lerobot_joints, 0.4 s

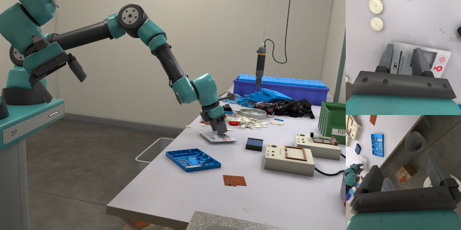R joints 11 4 138 56 -11 149, 419 -360 239, 65 -3 -76, -56 -69 -46, 94. L joints -7 66 80 -73 33 -89, 831 145 26, 39 18 -90, 43 -90 0, 41. Camera 787 -1187 384, -11 97 -23, 99 12 6
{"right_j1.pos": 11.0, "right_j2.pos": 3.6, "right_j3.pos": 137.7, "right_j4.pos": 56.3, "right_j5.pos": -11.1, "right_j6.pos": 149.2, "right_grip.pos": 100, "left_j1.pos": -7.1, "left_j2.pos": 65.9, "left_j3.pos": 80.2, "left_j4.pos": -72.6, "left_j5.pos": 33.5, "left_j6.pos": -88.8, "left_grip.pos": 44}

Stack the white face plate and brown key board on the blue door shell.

{"right_j1.pos": 11.0, "right_j2.pos": 3.6, "right_j3.pos": 137.6, "right_j4.pos": 56.3, "right_j5.pos": -11.1, "right_j6.pos": 149.2, "right_grip.pos": 100, "left_j1.pos": -10.9, "left_j2.pos": 63.4, "left_j3.pos": 81.9, "left_j4.pos": -69.5, "left_j5.pos": 35.9, "left_j6.pos": -88.2, "left_grip.pos": 38}
